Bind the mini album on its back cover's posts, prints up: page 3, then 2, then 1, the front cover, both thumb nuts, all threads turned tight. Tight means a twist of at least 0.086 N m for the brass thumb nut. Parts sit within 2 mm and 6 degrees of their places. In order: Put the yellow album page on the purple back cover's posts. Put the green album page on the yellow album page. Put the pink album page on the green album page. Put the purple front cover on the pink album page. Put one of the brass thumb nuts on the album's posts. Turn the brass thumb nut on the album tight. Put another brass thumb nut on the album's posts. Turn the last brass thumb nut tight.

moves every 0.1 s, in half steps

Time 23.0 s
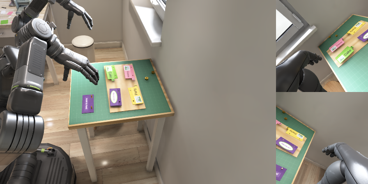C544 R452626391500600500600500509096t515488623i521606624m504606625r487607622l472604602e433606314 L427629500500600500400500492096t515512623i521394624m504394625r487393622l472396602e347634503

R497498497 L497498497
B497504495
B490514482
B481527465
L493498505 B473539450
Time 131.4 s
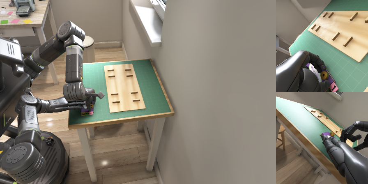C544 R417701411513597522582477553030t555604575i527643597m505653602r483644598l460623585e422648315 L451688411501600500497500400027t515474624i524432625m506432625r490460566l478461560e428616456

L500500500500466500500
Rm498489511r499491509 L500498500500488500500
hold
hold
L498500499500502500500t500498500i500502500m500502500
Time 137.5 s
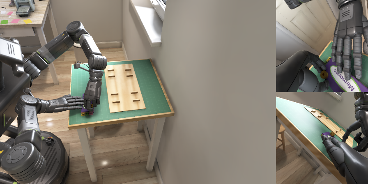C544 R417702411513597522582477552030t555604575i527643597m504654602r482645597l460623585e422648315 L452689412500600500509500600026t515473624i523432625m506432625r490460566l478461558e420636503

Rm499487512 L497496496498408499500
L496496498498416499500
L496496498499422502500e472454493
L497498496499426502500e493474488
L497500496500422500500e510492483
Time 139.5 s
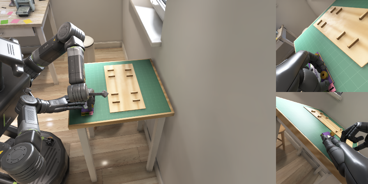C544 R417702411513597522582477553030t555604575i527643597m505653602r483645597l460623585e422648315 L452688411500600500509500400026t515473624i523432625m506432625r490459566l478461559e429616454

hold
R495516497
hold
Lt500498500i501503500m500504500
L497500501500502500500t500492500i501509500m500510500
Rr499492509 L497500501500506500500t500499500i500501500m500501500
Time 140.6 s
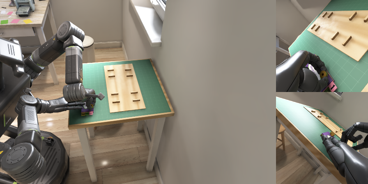C544 R417701411513597522582477553030t555604575i527643597m505653602r483645598l460623585e422648315 L452689410500600500483500401013t516466622i523438624m506437624r490460562l479461556e428615456

Rm498488512r498492508 L499498502500598500500t500488497i499506499r500500497l500500498e487494554
L499498502500604500500t501486495i499507498m500508497r500500497l500500498
Rr498492507 L497498501500606500500t501482494i499508498m500509497l500500498e497522585
Rr499492508 L499500502500604500500t501481493i499508497m500509496r500499497l500499498e503544599
L499500502498606499500t501480493i499510497m500511496l500499498e506572612
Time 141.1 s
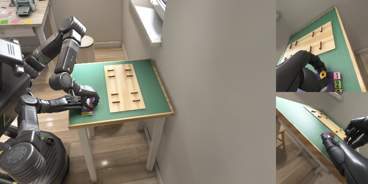C544 R417701411513597522582477553030t555604575i527643597m504653602r482645597l460623585e422648315 L451689411500600500411500455013t516466623i523439624m506437624r490459558l479460553e426619475

Rr499492508 L499500502500606500500t501479492
L500500500501606498500r499499499l500499499
L500500500501606498500
L500500500500604500500e467564586
L502500501500598500500r500498499
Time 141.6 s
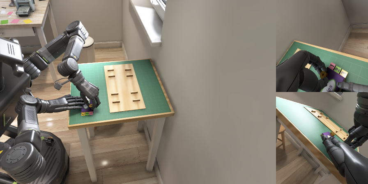C544 R417701411513597522582477553030t555604575i527643597m504653602r482645597l460623585e422648315 L451689411500600500408500539012t515466623i524440624m506438625r490458557l478459551e421637502

L502500501500594500500
L503500499498592499500
L501500498500590500500e511554510
L501500498500592500500e528564493
L501500498501596503500
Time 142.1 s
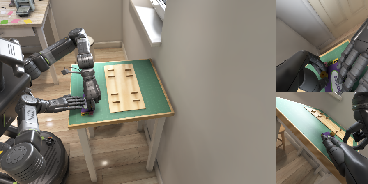C544 R417701411513597522582477553030t555604575i527643597m504653602r482645597l460623585e422648315 L451689412501600500476500597012t516466623i524439624m506438625r490457556l478459551e422651508

Rr500492508 L501500498501602503500
Rm499487512 L502500496500606500500
L502500496500606500500e555516431
L500500496502608501500
L500500496502608501500e551496412
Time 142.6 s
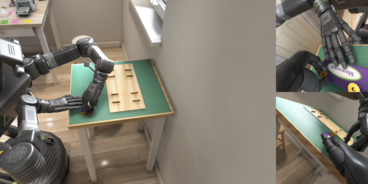C544 R417701411513597522582477553030t555604575i527643597m504653602r482645597l460623585e422649315 L452689412501600499555500583012t516465623i524439625m506438625r490457556l478459551e434658494

L500500496502610501500
Rr500492508 L497500496503608499500e541492405
Rm499488512 L498500495504608500500e530476410
L498500495504610500500e517442415
L497500496504608500500e497402423
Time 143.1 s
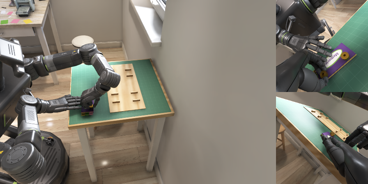C544 R417701411513597522582477553030t555604575i527643597m505653602r483645597l460623585e422648315 L452689411501600498600499491012t516465623i524438625m506438625r490457556l478459551e442651472

L496500498503596499500e485392430
L496500498504578500500e482416445
L498500499504550502500e486454464
Rr499492508 L498500499502524501500
hold
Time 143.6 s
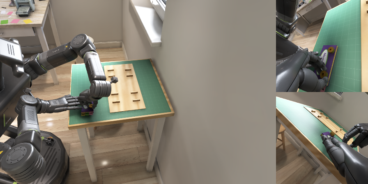C544 R417701411513597522582477553030t555604575i527643597m505654602r483645597l460623585e422648315 L452689411500600499578500437012t516465623i524438625m506438625r490457556l478459551e439634461

Rr499492509
hold
Rm498487512 L500498500500500500500
Rr499493508
Rr498493507
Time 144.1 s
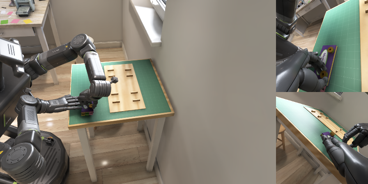C544 R417701411513597522582477553030t555604575i527643597m505653602r483645597l460623585e422648315 L452689411500600499577499437012t516465623i524438625m506437625r490457556l478459551e439634461

Rr498493508
L500498500500500500500
hold
Rr499492508
Rr499493507
Lt500486496i498508498m500508497
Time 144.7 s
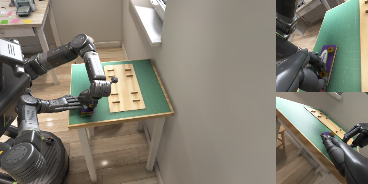C544 R417701411513597522582477553030t555604575i527643597m504653602r482645598l460623585e422648315 L452689411500600499577499437012t515465623i524438625m506437625r490457556l478459551e439634461

Rr499493506 L498498499501498498500t500496499i499502499m500503499
L496498498501494498500t500501500i500499500m500499500
Rr499492507 L496498498500490500500i500499500m500499500
Rr499492508 L498498499500484500500t500501500i500498500m500498500
Rr499491509 L498498499500466500500t500502500i500498500m500498500
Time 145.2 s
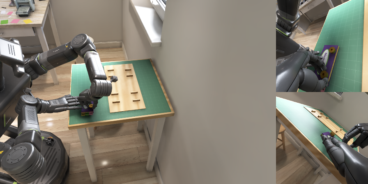C544 R417701411513597522582477553030t555604575i527643597m504653602r482645597l460623585e422648315 L452689411500600499582499443017t515467623i524436625m506435625r490457556l478459551e439634462

L497498501500446500500t500503500i500497500m500497500e497500521
L499500502500422500500m500498500
Rr499491509 L499498502500404500500t500502500r500501501l500501501e486500557
Rm498488512 L499500502499396502500t500503500r500500503l501502503
L499498502499394502500t500503501r500501504l501502505e482522584
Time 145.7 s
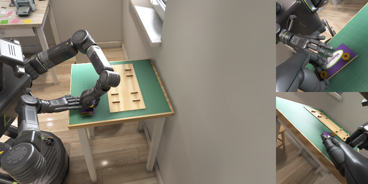C544 R417701411513597522582477553030t555604575i527643597m504653602r482645597l460623585e422648315 L452689411500600500599500512023t515471623i524433625m506432625r490457557l478460552e436634474

L499496502498394499500t500503501r500502507e481542595
L498498504498394499500
Rr499491509 L497500501497394501500i500499500r500500503l500500502
L498498499499394502500r500500502
L497498501500394500500l500500502e439478566
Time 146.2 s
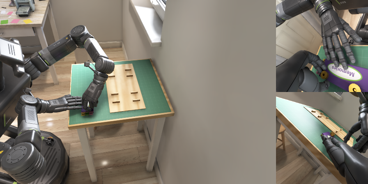C544 R417701411513597522582477553030t555604575i527643597m504653602r482645597l460623585e422648315 L452689411500600500547500588026t515474624i524432625m506432625r490459564l479461557e427639497

L497498501500394500500
Rr500491510 L496496498498402499500r500501501l500500502e442454534
L497496496498410499500
Rm499488511r500492509 L497496496498416499500e452430495
L496500498499424502500e464438483
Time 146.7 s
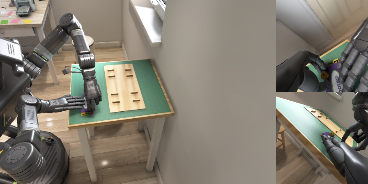C544 R417701411513597522582477553030t555604575i527643597m504653602r482645598l460623585e422648315 L452689411501600500463501593027t515474624i524432625m506432625r490460566l478461560e412626504

Rr500491509 L498498499499428502500e479454479
Rr500490510 L498498499500428500500e497474479
L499498497500424500500e512486475
Rm499488511r500491509 L499500497500422500500e528498469
Rr500491508 L501498498500412500500e546506455
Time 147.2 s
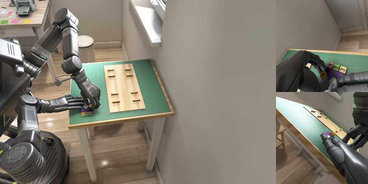C544 R417701411513597522582477552030t555604575i527643597m504653602r483645598l460623585e422648315 L451689411500600500413500550027t515474624i524432625m506432625r490460566l478461560e411619498

L499498497500400500500e564512435
Rr499492508 L500498496500394500500e577520419
Rm499488512 L500498496500394500500e575522409
L499498497499394502500
Rr499492508 L497500496499392502500e527478398
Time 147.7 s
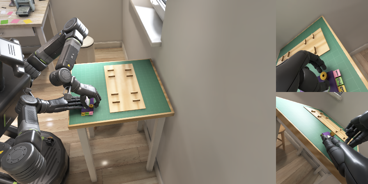C544 R417701411513597522582477553030t555604575i527643597m505653602r483645598l460623585e422648315 L452688411501600499408500460027t515474624i524432625m506432625r490460566l478461560e428622478

L496500498501392503500e512472401
L498498499502392501500
Rm498488512 L500498500502394501500e506488423
L500500500499398502500e497484437
L501498498498414499500
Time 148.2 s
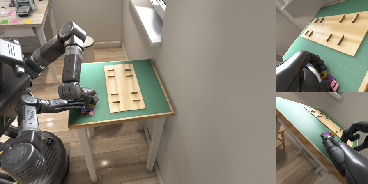C544 R417701411513597522582477553030t555604575i527643597m505653602r483645597l460623585e422648315 L452689411500600500480500402027t515474624i524432625m506432625r490460566l478461560e429617457

L500498500500434500500e500498471
L500498500500462500500
L500498500
hold
hold
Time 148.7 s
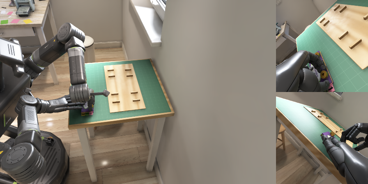C544 R417701411513597522582477553030t555604575i527643597m504654602r482645597l460623585e422648315 L452688410501600500512500401027t515474624i524432625m506432625r490460566l478461560e429616453

Rm498487512
hold
Lt500495500i499504500m500505500
L499500502500502500500t500489500i499510500m500510500
L499500502500506500500t500496499i500501500m500502499
L500500500500510500500t501490496i499503498m500504497r500500498l501500498
L499502497500522500500t502480492i499507497m499509495r500500497
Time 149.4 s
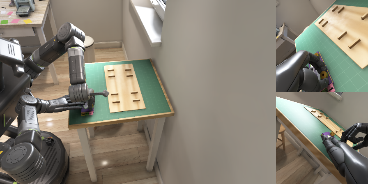C544 R417701411513597522582477553030t555604575i527643597m504653602r482645597l460623585e422648315 L452689411500600500508500400016t515467624i523437625m506436625r490460565l479461559e429616454

L498500499500542500500t503473488i498512495m499513494r500500497l501500497e494492508
L497498501500564500500t502478491i499510497r500500497
L499498502500588500500t501484495i499508498m500510497r500500497l501500497
L499498502500604500500t501483493i499509497m500510496r500500497
L499498502500610500500t502479492i498510497m500512496r500500497l500500498e486502575
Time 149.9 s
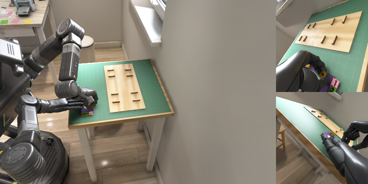C544 R417701411513597522582477553030t555604575i527643597m504653602r482645597l460623585e422648315 L452689411500600500446500416012t516466623i524439624m506437624r490460561l479461555e427615462

L499498502500610500500t502475489i498511496m500513494r500499497l500500498e496528591
L499498502501610498500t502474488m500513494l500499498e504556606
L499498502498610499500e502576616
Rr499492509 L500498500498608499500i498511496r499499499l500499499
L502498501498608499500
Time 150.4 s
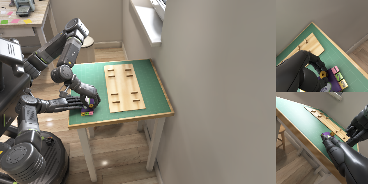C544 R417701411513597522582477553030t555604575i527643597m504653602r482645597l460623585e422648315 L451689411500600500400500500012t515466623i523439624m506438624r490459558l479460552e425628490

Rm499488512 L502498501501604498500
Rr499491509 L502498501501600498500t502474489r500499499l500499499e468558576
Rr499490509 L503498499500594500500
L503498499499590502500
Rm499488511r499492507 L503498499497588501500r500499499
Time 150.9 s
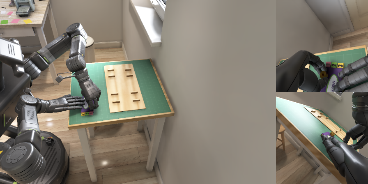C544 R417701411513597522582477553030t555604575i527643597m504653602r482644598l460623585e422648315 L451689411500600501438500578012t516466623i523439624m506438624r490458556l478459551e419643507

Rr499492508 L504498497498588499500e519562502
L504498497500592500500e539578483
Rr500492508 L504498497501598503500
L502498496501602503500
L500498496499592502500t497475489i498513495m500511495
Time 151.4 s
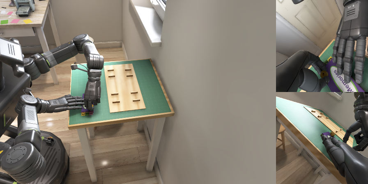C544 R417701411513597522582477553030t555604575i527643597m504653602r482645597l460623585e422648315 L452689412501600500517499598012t520465623i523438625m506439624r490457556l478459551e427657503

L500498496499580502500
L499498497501572503500e537504447
L499498497501570503500t494475489i498514495
L498498499500486500500
hold
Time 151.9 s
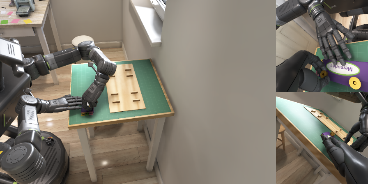C544 R418701411513597522582477553030t555604575i527643597m505653602r483645597l460623585e422648315 L452689411501600500559500580012t520465623i523437625m507438624r490457556l478459551e434660494

Rm498489512r499492509 Lt493475489
hold
hold
Rm499487512r500492508 L499498497500512500500
Rm499486513r500492509 L499498497500524500500
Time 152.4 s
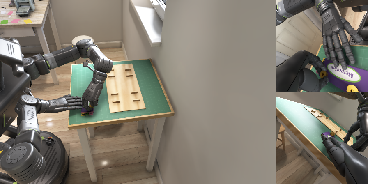C544 R417701411513597522582477552030t555604575i527643597m504654602r482645597l460623585e422648315 L452689412502600499551500586012t516465623i523438624m507437625r490457556l478459551e432660496

Rm499487512r500492508 L500498496502528501500
Rm499488511r500493507 L499498497502526501500
Rr500493507 L499498497502518501500
Rm499489510 Lt494476489
hold
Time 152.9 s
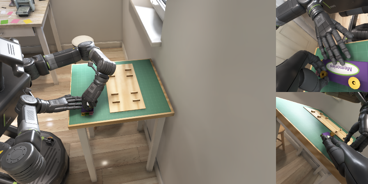C544 R418701411514597522582476552029t555604575i527643597m504652603r483644599l460623585e422648315 L452689412502600499567500574012t518465623i523438625m507438624r490457556l478459551e435661492

Rm499490510r499494506
R495516497 Lt496482493i499511497m499509497
Rr499494505 Lt498494498i500504499m500503499
Rr499494505 L499494497t500501500i500499500m500499500
R495514497m499491509r499495504 L498492499t499501500
R496512498r499496503 L498488499t499501500i500498500m500498500
R498508499r499497501 L500478500t499501500i500498500m500498500
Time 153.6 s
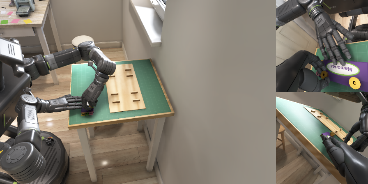C544 R418701411513597522582477552029t555604575i527643597m504652603r483644599l460623585e422648315 L452688412502600499567499574017t519468624i523435625m506436625r490457556l478459551e435660492

R499502502r499498500 L500464500t499507500i500494500m500494500r500501501l500501501
R501496503m499492508r499499499 L498452504500494500500t498514500i500488500m500489500r500503503l501502503
R501490503 L497448512500488500500t497513500m500490500r500502506l501502505e491474509
R502474501 L499456530500474500500i500495500l500501504e478480532
R503458499r501502499 L500468547500460500500t498504500r500500503l500500502e463488553
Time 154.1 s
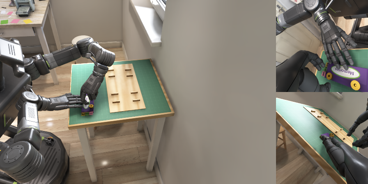C544 R418698411510597520583481553027t555604575i527643597m504647609r482643598l460623585e421645315 L452677414502600499560499580042t516481624i523423625m506424625r490460561l479461556e433655494

R505454494498502504500m500499500 L497474561500446500500r500500502l500500502e446492572
R510458480499508502500m501506493r501500500 L497474567500440500500m500499500r500500502
R522472455499516502500m501508492r500500501 L497474572500436500500r500500502
R532484433498522499500 L499476571500436500500i500499500r500500502l501500502
R541488415498528499500m500503497 L501474567502438501500r500500502
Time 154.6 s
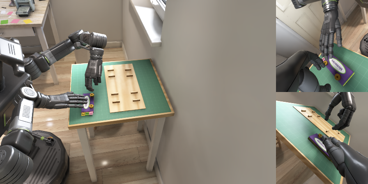C544 R422689405510598519587483546029t555604575i527643597m504652604r482645597l460623585e416640306 L452671431502600500516500599044t515483624i523424625m507423625r490460564l478461558e417654513

R544486408498532499500r500500499 L499476562502444501500
R543486410498532499500r500501498 L498480550500456500500l500500501
R538488421498528499500r500500499 L499486535500470500500
R530490437498522499500 L498492517502484501500
R520492459498514499500e477494478 L498498504
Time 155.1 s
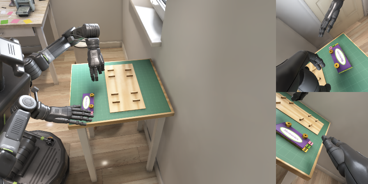C544 R434686382515598514596482520030t555604575i527643597m504653602r482645597l460623585e406641290 L453666444501600501474499597045t515483624i523423625m507423625r490460566l479461560e406655520

R510494478498508499500e489494490 Le499496502
hold
hold
hold
hold
hold
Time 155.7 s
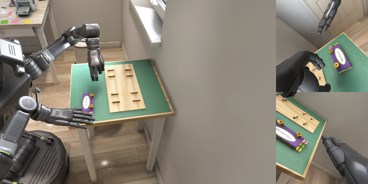C544 R435686379516598513597482517030t555604575i527643597m504653602r482645597l460623585e404640289 L452666444501600501474499597045t515483624i523423625m507423625r490460566l479461560e406655520

hold
L497498496
hold
hold
hold
hold
